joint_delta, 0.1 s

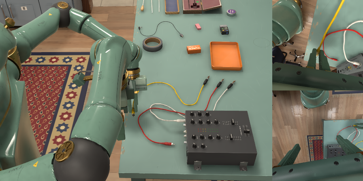R joints 133 19 -96 101 -93 108 -134, 410 -35 328, 0 0 -100, 0 100 0, 110. L joints 96 61 -105 101 130 -68 -47, 471 247 69, -4 -47 -88, 100 -9 0, 9. Torso joints 284. Base. Camera 403 -680 1016, 7 73 -68, 99 -13 -5

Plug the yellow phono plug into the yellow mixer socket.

L532490485534419579682491 B500500500
